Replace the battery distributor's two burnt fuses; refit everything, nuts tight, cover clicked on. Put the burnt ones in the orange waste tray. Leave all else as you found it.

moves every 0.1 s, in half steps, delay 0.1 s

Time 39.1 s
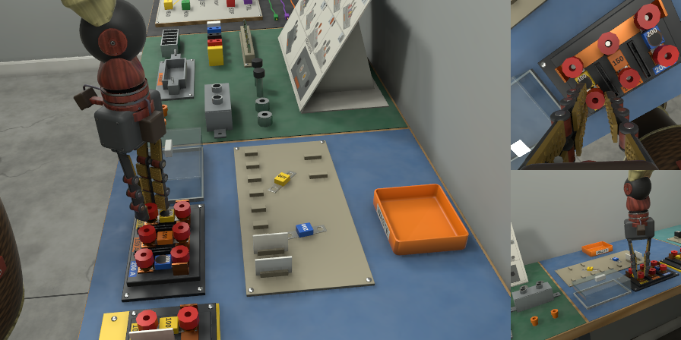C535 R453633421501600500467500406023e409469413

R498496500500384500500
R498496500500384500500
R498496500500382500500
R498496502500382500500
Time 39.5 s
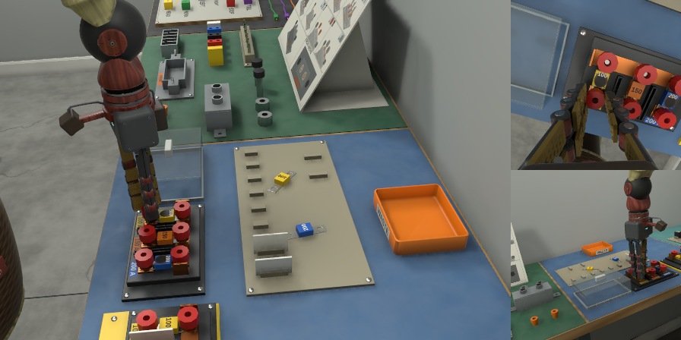C535 R453633421501600500551500414023e409469413

R498496502500384500500
R496496499500384500500
R496496499500382500500
R496496499500382500500
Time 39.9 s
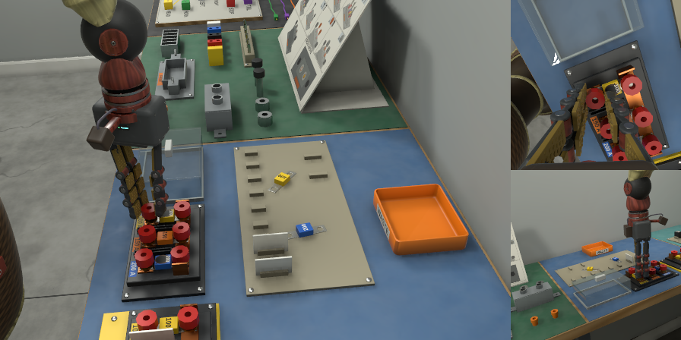C535 R453633421501600500599499485023e409469413

R496496499500382500500
R496496499500382500500
R496496499500384500500
R496496499500392500510
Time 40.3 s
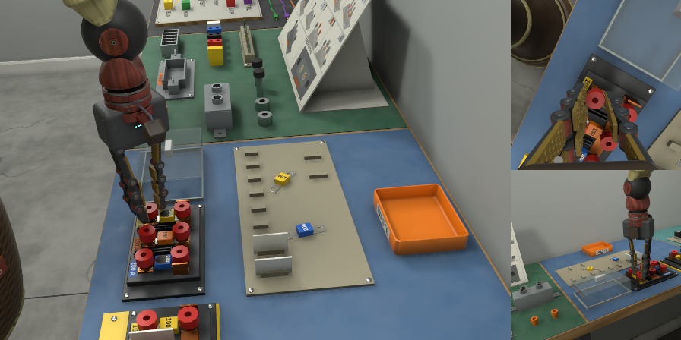C535 R453633422500600500574500567023e409469413

R496496497500432500508
R496496497500474500500
hold
hold
